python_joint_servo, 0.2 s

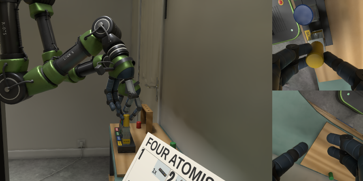R joints 11 -4 132 -27 -96 -147, 420 -339 1076, 0 0 -100, -57 82 0, 28, tips 0 -23 145, 12 22 146, -12 22 147. L joints -42 11 97 -13 -73 -159, 472 -99 978, -4 1 -100, 93 -35 -5, 15, tips 0 15 144, 12 -16 145, -12 -17 146. Torso joints 753. Base. Camera 346 -1087 1251, 16 97 -16, 99 -15 3
right.servo_j([0.197, -0.069, 2.305, -0.467, -1.679, -2.559])
right.gripper.move(0.028)
right.move_thumb(0.000, -0.023, 0.145)
right.move_index(0.012, 0.022, 0.146)
right.move_middle(-0.012, 0.022, 0.147)
left.servo_j([-0.727, 0.196, 1.689, -0.228, -1.271, -2.776])
left.gripper.move(0.015)
left.move_thumb(0.000, 0.015, 0.144)
left.move_index(0.012, -0.016, 0.145)
left.move_middle(-0.012, -0.017, 0.146)
torso.move(0.753)
base.move(0.000, 0.000, 0.000)

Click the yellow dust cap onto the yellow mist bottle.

right.servo_j([0.197, -0.067, 2.305, -0.467, -1.680, -2.560])
left.servo_j([-0.728, 0.197, 1.687, -0.229, -1.272, -2.775])
left.gripper.move(0.000)
left.move_thumb(0.000, -0.002, 0.136)
left.move_index(0.012, -0.001, 0.140)
left.move_middle(-0.012, -0.001, 0.140)
